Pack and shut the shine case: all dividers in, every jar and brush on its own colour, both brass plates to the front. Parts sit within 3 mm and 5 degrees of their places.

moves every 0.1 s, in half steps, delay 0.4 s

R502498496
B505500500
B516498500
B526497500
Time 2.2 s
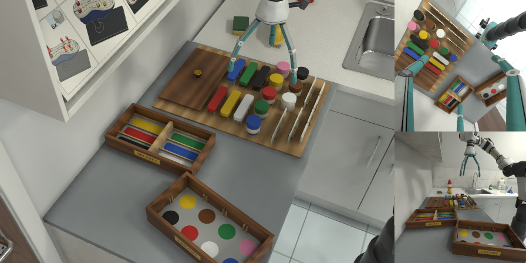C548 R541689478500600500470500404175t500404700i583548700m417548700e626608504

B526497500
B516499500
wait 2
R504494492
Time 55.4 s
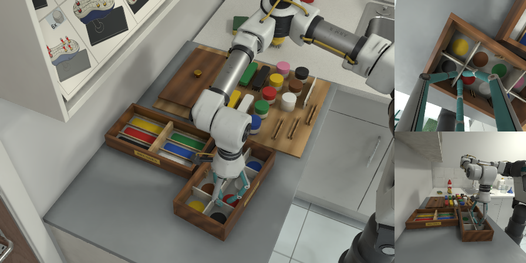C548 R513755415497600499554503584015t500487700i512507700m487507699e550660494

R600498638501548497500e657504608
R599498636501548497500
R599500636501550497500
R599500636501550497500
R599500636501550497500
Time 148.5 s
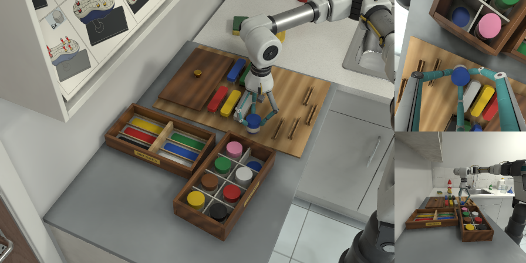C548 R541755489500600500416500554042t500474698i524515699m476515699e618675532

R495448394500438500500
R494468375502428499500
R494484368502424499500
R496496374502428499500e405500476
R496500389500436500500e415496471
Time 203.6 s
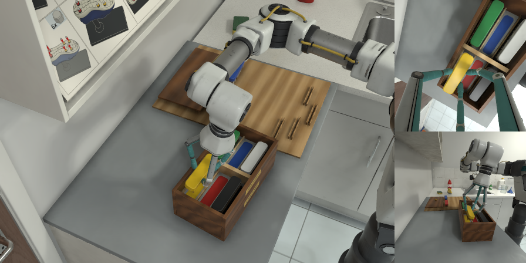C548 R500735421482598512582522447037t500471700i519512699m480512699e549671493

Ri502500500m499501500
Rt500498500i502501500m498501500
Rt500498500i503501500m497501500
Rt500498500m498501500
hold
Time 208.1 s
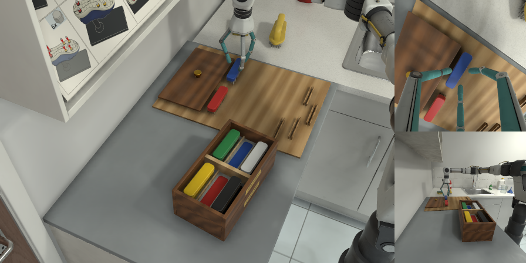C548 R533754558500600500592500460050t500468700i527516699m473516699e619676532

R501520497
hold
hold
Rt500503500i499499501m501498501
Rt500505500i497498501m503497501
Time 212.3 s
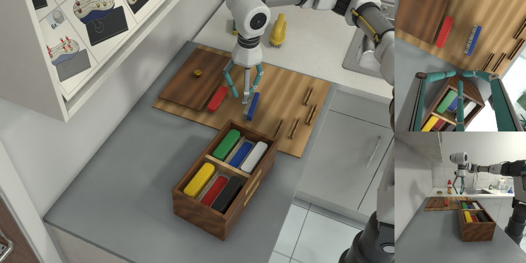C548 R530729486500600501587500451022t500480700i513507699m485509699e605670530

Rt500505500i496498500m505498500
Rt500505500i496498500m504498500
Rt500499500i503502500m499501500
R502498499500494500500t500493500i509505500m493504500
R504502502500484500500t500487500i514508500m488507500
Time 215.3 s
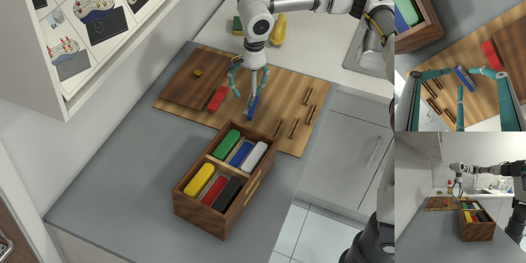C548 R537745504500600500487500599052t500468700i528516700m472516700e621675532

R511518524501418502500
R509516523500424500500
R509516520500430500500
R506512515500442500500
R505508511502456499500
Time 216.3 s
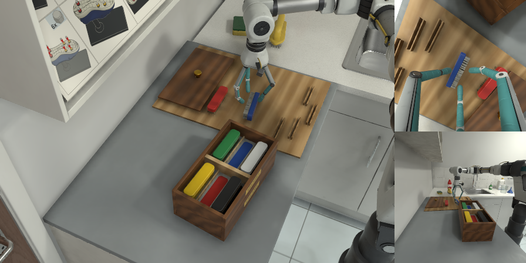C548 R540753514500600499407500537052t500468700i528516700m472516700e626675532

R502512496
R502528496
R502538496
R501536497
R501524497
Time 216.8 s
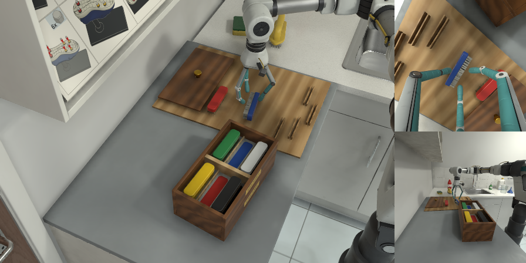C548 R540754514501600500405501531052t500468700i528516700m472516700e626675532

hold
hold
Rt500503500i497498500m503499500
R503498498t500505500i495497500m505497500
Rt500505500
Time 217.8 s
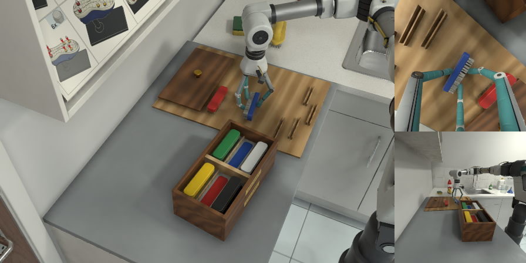C548 R540761514501600500405501532044t500472700i524514700m476514700e626677532

Rt500509499i495496498m509495498
hold
Rt500506499i496494498m502495499
Rm500495499
Ri497494499
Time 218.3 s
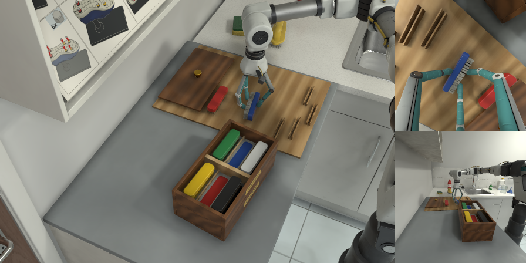C548 R540761514501600500405501532039t500472699i519513699m479513699e626677532

hold
Ri499494499m501495499
R502490496
R502480496
R502464496499504503500i499494499m500495499
R502450496497510507500
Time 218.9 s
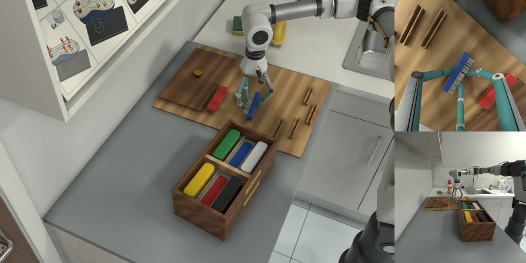C548 R540761514501600500405501532036t500472699i518513699m481512699e626677532

R503450498494520509500
R503464498494526512500
R503482498492532513500
R502492496490534514500
R505494497489534512500
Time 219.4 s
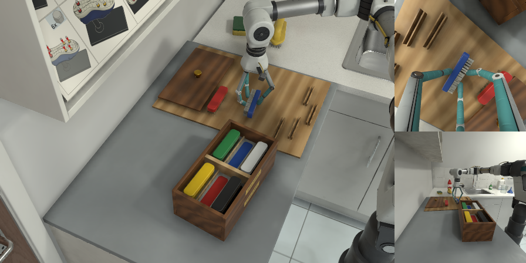C548 R540756514499600500406499533036t500471700i518512699m481512698e627676532

R505494497489534512500
R505494497487534514500
R502494496487534514500
R503494498486534512500
R504494495486534512500
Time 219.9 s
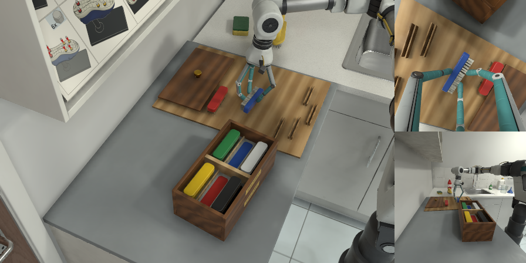C548 R540752514490599495415494553036t500471700i518512699m481512698e635674532

R504496495484534511500
R504496495484534511500
R505496497484532511500
R503494498484532511500
R502494496482532510500
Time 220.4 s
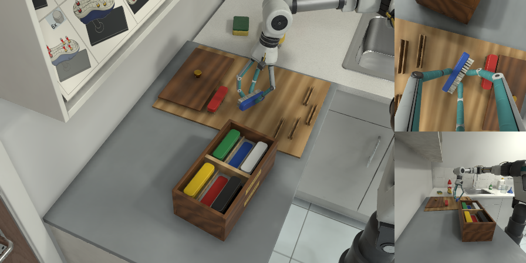C548 R539752513479597490431493572036t500471700i518512699m481512698e642673531

R502494496482532510500
R504496495481532508500
R505496497480532509500
R505496497480532509500
R505496497480530509500
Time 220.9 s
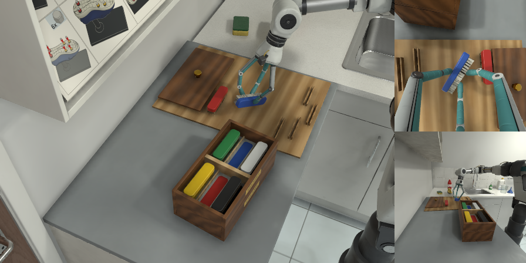C548 R539751513469594485451498587036t500471700i518512699m481512698e650671530

R502496496478530508500
R502496496477530509500
R502496496476530507500
R505496497476530507500
R505496497476530507500e526500489
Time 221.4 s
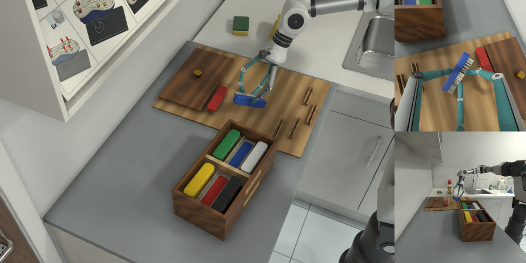C548 R539750512459589480471508595036t500471700i518512699m481512698e656670528

R504496495476528507500
R502496496476528507500
R502496496475528505500
R502498496475526505500
R504500495472526505500
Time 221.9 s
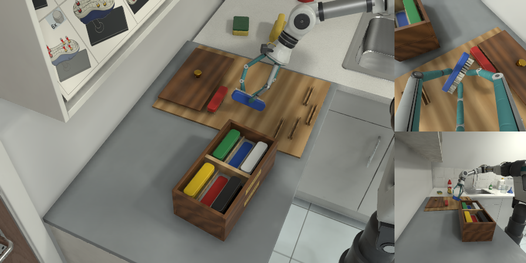C548 R539750512450583475491524597036t500471700i518512699m481512698e662668526

R504502495472526505500
R504504495472526505500
R502506496472526505500
R502506496472524505500
R502508496471524503500
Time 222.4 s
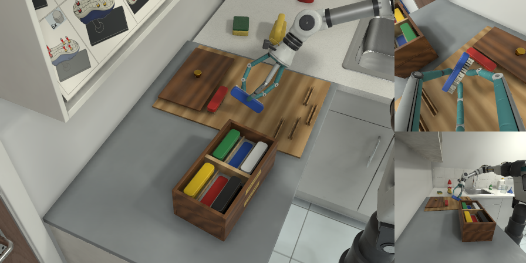C548 R539749511442576471508541591036t500471700i518512699m481512698e666668524

R502508496471524503500
R502508496469524504500
R502510496469522504500
R502510496469522504500
R502510496468520503500
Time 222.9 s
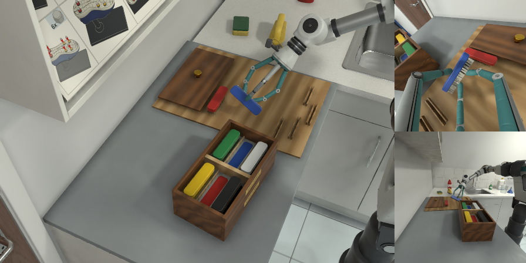C548 R539751511434568467522559577036t500471700i518512699m481512698e669668522

R502512496468520503500
R502512496468520503500
R502514496467520501500
R502514496467518501500
R502514496467516501500
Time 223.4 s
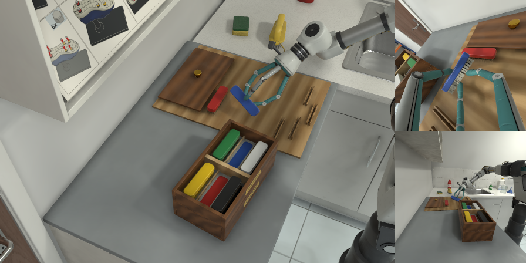C548 R538753510427558464531575558036t500471700i518512699m481512698e671671521

R502516496468516503500e492512506
R502520496472514502500e486504507
R502530496481510501500e477500513
R501534497490506500500
R501532497
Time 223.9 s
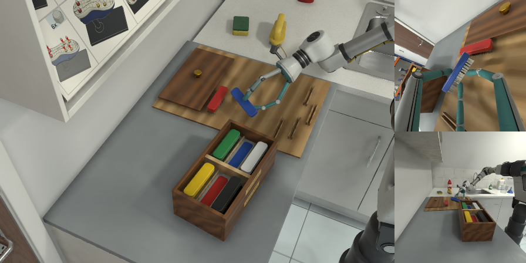C548 R538755510422548461537587534036t500471700i518512699m481512698e672675521

R501524497t500504499i500497500m500498500
Rt500499500i500500501m500500501
Ri501500500m499500500
Rt500498500i502501500m498501500
hold
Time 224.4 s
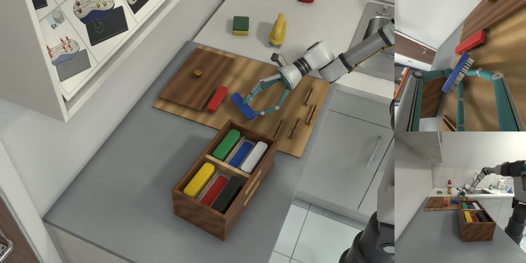C548 R538761510419542460538591519036t500471700i518512699m481512698e668675523

Ri502501500
Rm498500500
hold
hold
R511498502i502501500
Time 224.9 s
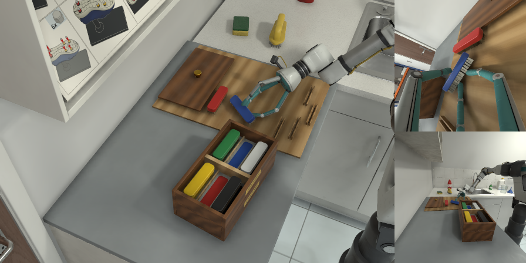C548 R538763510419542460538591519040t500468700i520513699m480513699e668676523

R521496505m499501500e504488499
R528496510e506484501
R530494511499500498500t500498500i502503500m498502500
R528490512501500494500t500499500i502502500m497502500
R525480512503498491500t500501500i502502500
R519468506509498484500i502501500
R508458502511500478500i503501500m499500500
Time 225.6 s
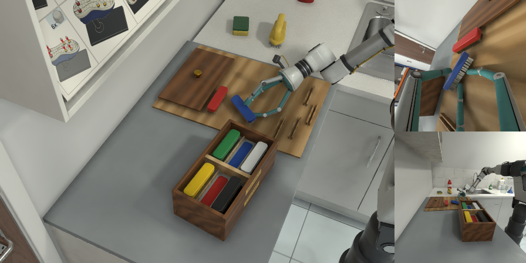C548 R540763511419543460538590519043t500468700i522513699m478513699e669674523

R501452497515500473500m499500501
R498448497516500470500
R495450493516500467500m499501501
R493456493516500467500
R490466492516500467500
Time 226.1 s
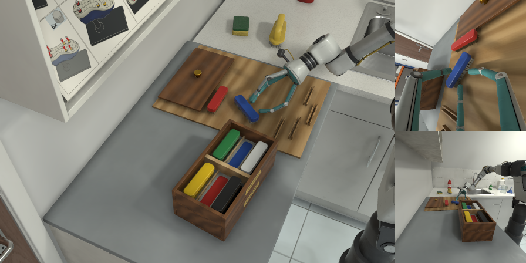C548 R545759513423550461545587522048t500469700i525516699m475515699e672669521

R487476492516498467500i501500501
R484486491516498467500
R480492489516500467500
R479494488516500467500
R479496488518500466500
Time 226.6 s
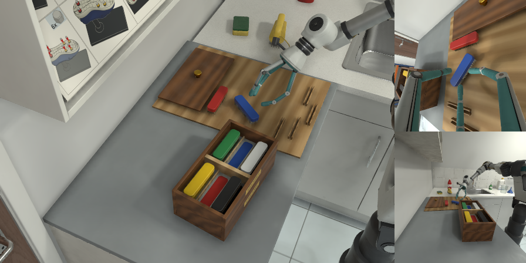C548 R545752513436570468563571531050t500469700i526516699m473516700e668655521

R480496489518500466500
R480496489518500466500
R482496491518500466500
R483498493518502466500
R484498494519504468500
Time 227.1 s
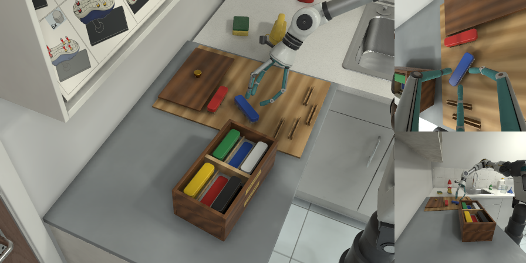C548 R543751511455586477577551539050t500469700i527516700m473516700e657651525

R484498494519504468500
R483498493521502466500
R479498488518500466500
R481498486516500470500
R486496487513498476500
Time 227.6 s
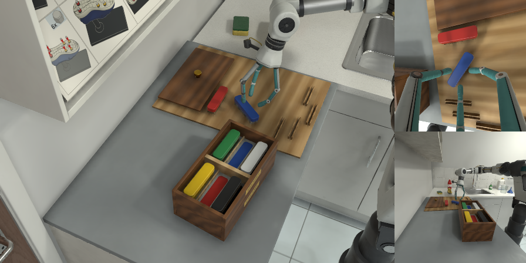C548 R541753510477596487586527544050t500469700i527516700m473516700e645676530

hold
hold
hold
hold
hold
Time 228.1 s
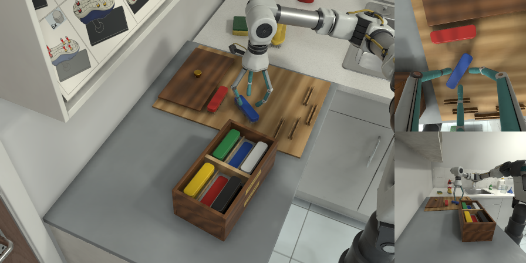C548 R538753510497600498590503544050t500469700i527516700m473516700e625700528

R503498498
R506498498
R507498500
hold
hold
R501498497
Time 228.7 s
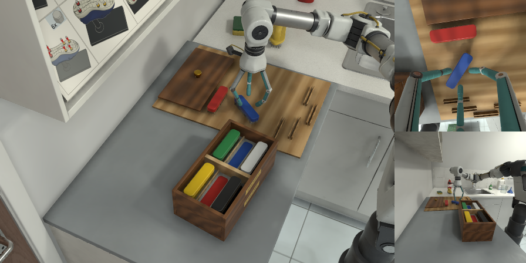C548 R538753510500600500589500545050t500469700i527516700m473516700e623701528

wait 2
R501510497
R502524496500502500500
R502532496
R502530496
R501520497
hold
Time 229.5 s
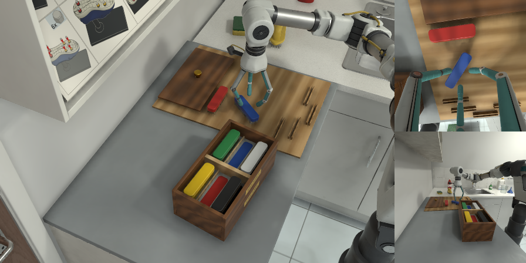C548 R539754510500600500589500545050t500469700i527516700m473516700e624700528

hold
Rt500503500i497498500m503498500
Rt500505500i495497500m505497500
Rt500505500i495497500m505497500
Rt500501500i495497500m505497500
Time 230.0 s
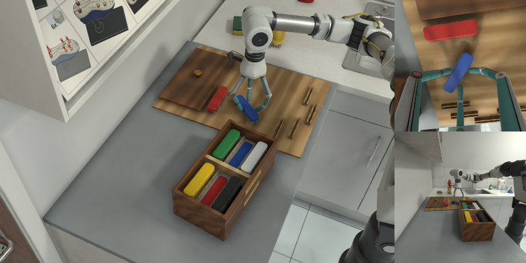C548 R539759510500600500590500544050t500469700i527516700m473516700e625702528

Ri495496500m500499500
Ri495496499
Ri499498499m501498499
Rt500506499i495496498m508495498
Rt500508498i494495498m509494498
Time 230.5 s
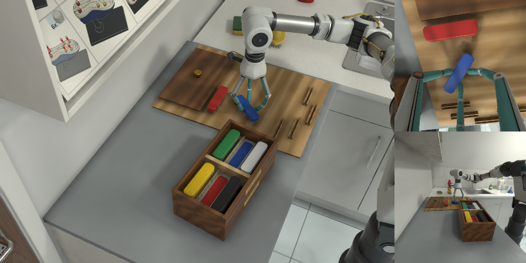C548 R539759510500600500590500544042t500472700i523514700m478514700e625702528

Rm506495498
Rm502495499
Ri497494498m501495499
hold
hold
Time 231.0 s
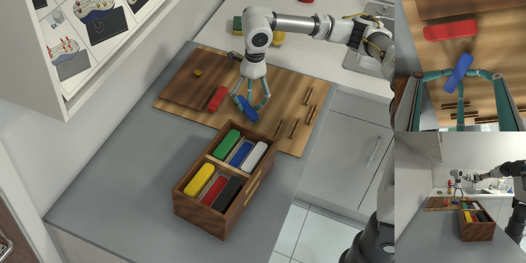C548 R539759510500600500590500544036t500471700i518512699m482512699e625702528

R501484497i499494499m501495499
R501470497
R501454497
R501442494i495496498m505496498e496476508
R498422477500510500500e485464510
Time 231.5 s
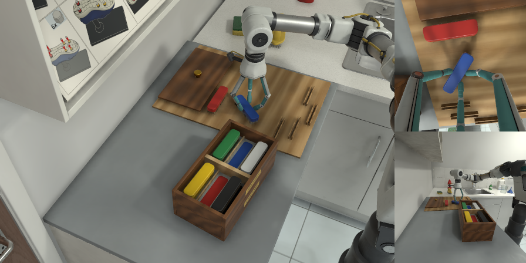C548 R539759510500600500590500544035t500471700i517512699m482512699e625702528

R494406453500522500500e472450512
R488392416500538500500i497495499m502495499e449442511
R482392383502552499500e427444507
R479406357500566500500e406446497
R475426340500574500500e393446489
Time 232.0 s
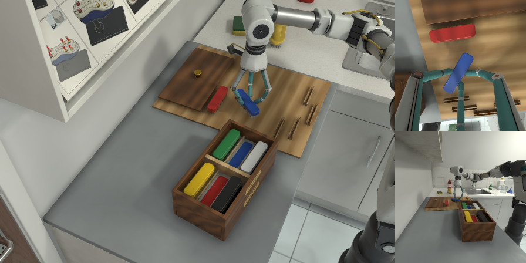C548 R539751509500600500590500543034t500471700i516512698m484512698e623698529

R475454330499580498500i499494499m502495499e388440482
R474476326499584498500e385436475
R476492332499582498500e386434465
R478498345500574500500e396444462
R484500378500560500500e416466463
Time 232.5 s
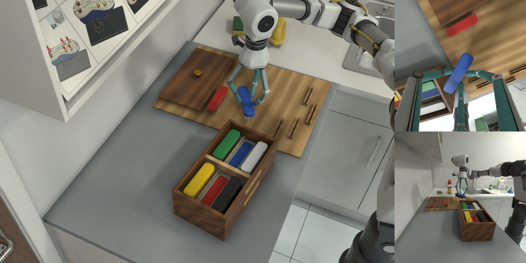C548 R535731487500600501600500508033t500471700i516512698m484512698e606688529

R489500410498544501500e440488469
R495498447498526501500m501494499e468500481
R499498474e492500496
hold
hold
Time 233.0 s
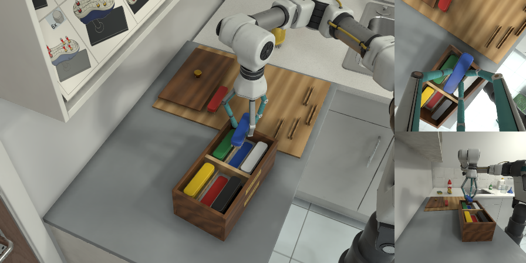C548 R529729454501600501590500456033t500471700i516511698m484512698e581676521

hold
hold
R501518497
R502538499500498500500
R502558499i500494499m500495499
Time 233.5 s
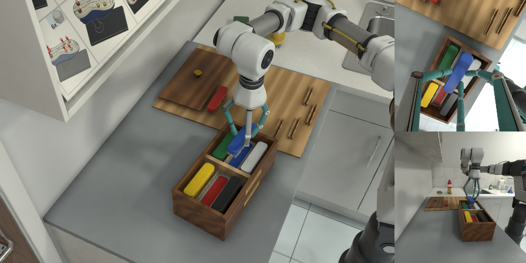C548 R528729448500600500584500446033t500471700i516511698m484511698e577675519

R502564499
R501554497i497496499m503496499
R501540497t500506499i497497499m502497499
R501522497t500502500i499499500m501499500
Rt500499500i501500500m499500500
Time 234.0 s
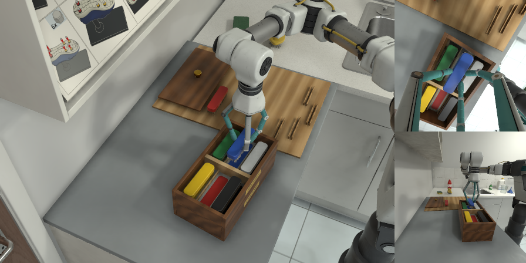C548 R528736448500600500585500447033t500471700i516511698m484511698e577678519

Rt500499500i502500500m498500500
Rt500498500i503500500m497501500
Rt500498500i502500500
hold
Ri501500500
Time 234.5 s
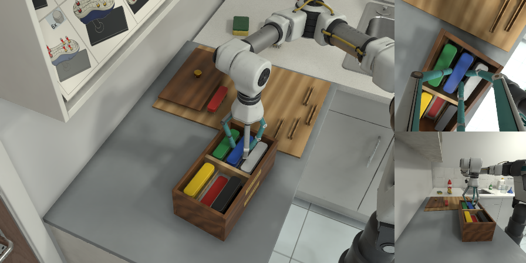C548 R528743448500600500585500447035t500469700i516512699m483512698e578681519

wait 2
R501486497
R502474496
R502460496t500501500
R501452502t500499500i506503501m494502501
R497446524500498500500t500501500i507503501m493502501
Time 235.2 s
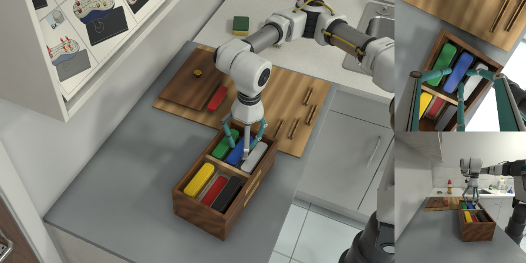C548 R528743448500600500585500447040t500468700i519513699m481513698e578681519

R491448555m494502501
R484468596500496500500i503501500m497501500
R478490630500494500500
R474508652500492500500
R472516660500492500500
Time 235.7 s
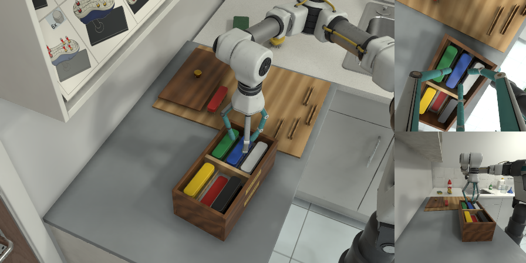C548 R528734450500600500585500447048t500468700i525515699m475515699e578678519

R472530660503494501500
R472544656503494501500
R473560650503494501500
R474570645501494502500
R478572634501494502500
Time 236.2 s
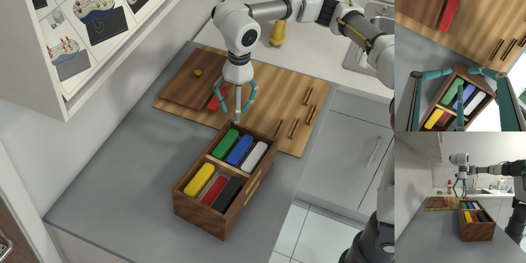C548 R523734478501600499587499451050t500468700i527516699m473516699e593677526

R483568619e521510505
R485552591504496502500
R488536564504496502500
R495518535
hold
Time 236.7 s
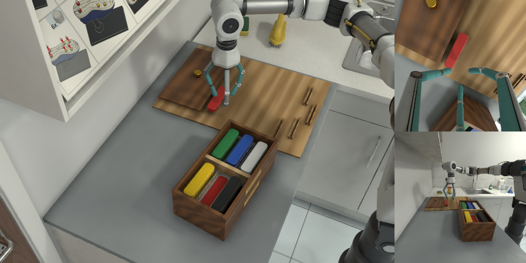C548 R517747508501600499589499455050t500468700i527516699m473516699e602680529

hold
R502498499
hold
hold
R501510497500500500500
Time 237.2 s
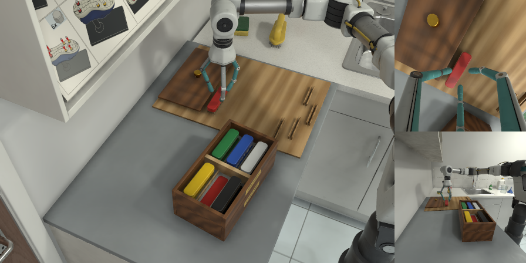C548 R515753520500600500590500456050t500468700i527516699m473516699e604680529

R501522497
R501532497
R501530497
R502520496
hold
R502502496
Rt500503500i498498500m502499500
